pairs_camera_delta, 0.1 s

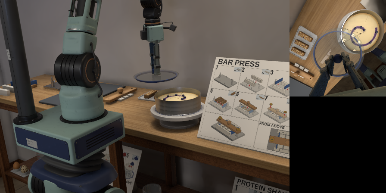R 46 -113 1511, 7 95 29, 25 27 -93, 26. Base. Camera 538, -8 -95 -29

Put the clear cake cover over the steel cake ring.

position x=+36 y=+12 z=-48 rotation rx=-0.4 ry=+0.1 rz=-0.2 grip=-26 | base forward=+0 left=+0 turn_left=+0.0
